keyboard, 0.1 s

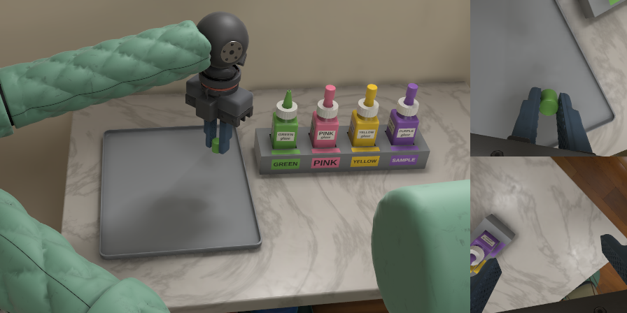R 547 547 972, 0 100 0, 90 0 -43, 110. L -2 709 887, 0 100 0, 81 0 -59, 19. Camera 829, 3 64 77, 100 -4 0

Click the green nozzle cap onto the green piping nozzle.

L> d19 r15 w14 x19
